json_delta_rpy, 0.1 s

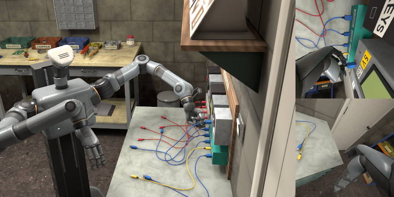R 501 -53 201, 0 0 -100, 100 0 0, 96, tips 17 -13 122, 29 106 123, 6 107 125, -18 107 121. L 583 505 200, 100 -6 -7, 7 13 99, 0, tips 15 -46 104, 25 -54 107, 6 -45 63, -13 -42 57. Base. Camera 1516 -446 1002, -74 50 -45, 56 82 -3

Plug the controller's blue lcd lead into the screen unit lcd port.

{"left": {"position": {"x": -0.4, "y": 1.5, "z": 1.2}}}
